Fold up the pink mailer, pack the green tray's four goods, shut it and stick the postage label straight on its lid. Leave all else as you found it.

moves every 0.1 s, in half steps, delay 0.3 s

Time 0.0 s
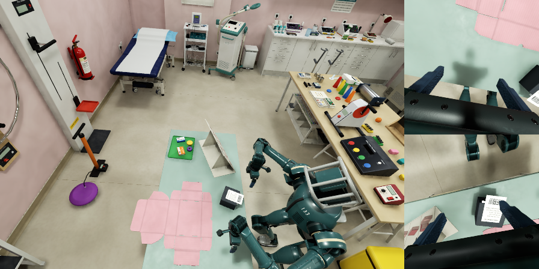C545 R607789432500600500498500400110e634768494 L566795337500600500502500600110e614767286

hold
R500494500 L500496500
R500482500e500482500 L500482500e500482500
R500466500e500466500 L500466500e500466500
R500454500e500456500 L500452500e499454501
R500448500e499454499 L500448500e499452501
R500450500e499452499 L500448500e499452501
R500452500e500452500 L500452500e500452500
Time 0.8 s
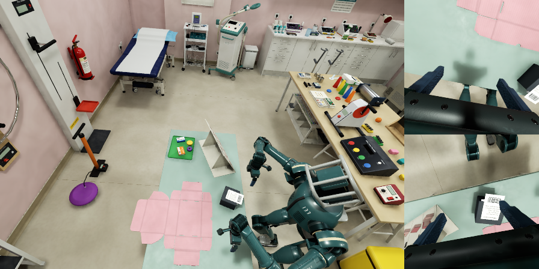C545 R607783432500600500498500400110e634764494 L566790337500600500502500600110e614763286

R500456500e500454500 L500456500e500454500
R500464500e501458501 L500464500e501458499
R500480500e504470502 L500480500e500472497
R500492500e501488501
hold
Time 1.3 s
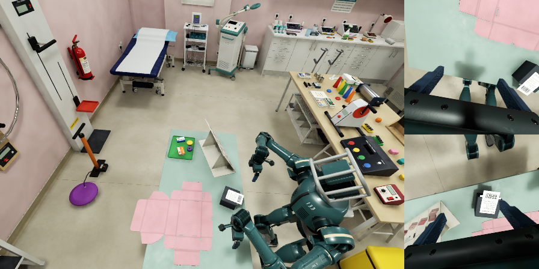C545 R607770432500600500498500400110e633751494 L566776337500600500502500600110e614750286

hold
hold
hold
B500499498
B499497492
B499494482
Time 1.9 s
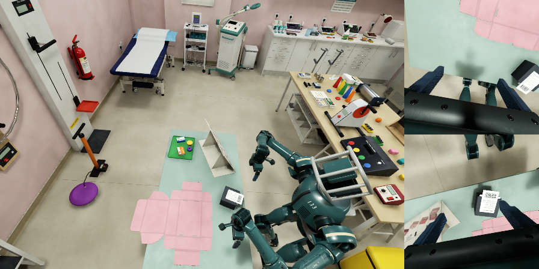C545 R607769432500600500498500400110e634748494 L566775337500600500502500600110e614747286

B498491472
B497488463
B496486455
B495483447
B494481439
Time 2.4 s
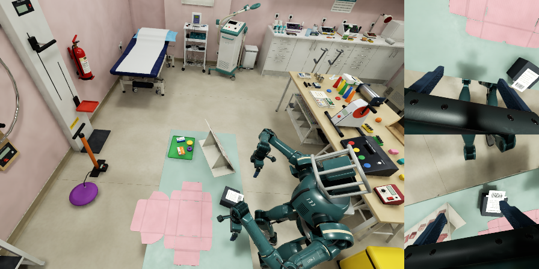C545 R611769440500600500492500400110e640748499 L564775348500600500508500600110e610747292

B494479434
B493477428
B493476424
B493475420
B492474418
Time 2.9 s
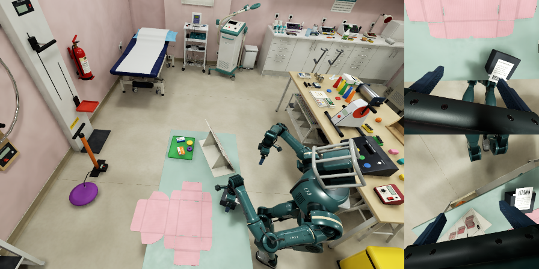C545 R630769467500600500470500405110e669748517 L564775387500600500529500596110e598747321

B492473418
B492474419
B492475420
B492476422
B493476425
